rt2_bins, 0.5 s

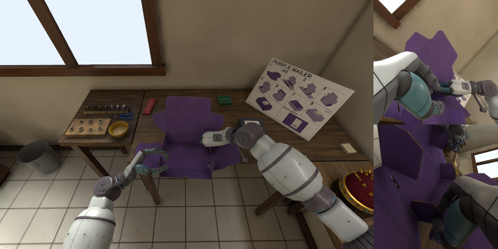R 622 -115 55, 62 2 -79, -3 100 0, 0, tips 24 45 133, 28 64 135, 9 56 79. L 474 96 94, -1 -100 -5, -96 3 -29, 27, tips 21 -34 153, 30 -82 154, 6 -81 155. Base. Head 0 49. Camera 129 0 728, 66 0 -75, 0 -100 0

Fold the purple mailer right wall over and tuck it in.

0 128 128 128 128 128 128 255 128 128 128 128 128 128 128 128 128 128 128 127 127 128 128 197 128 128 128 128 128 128 128 128 128 128 128 128 128 128
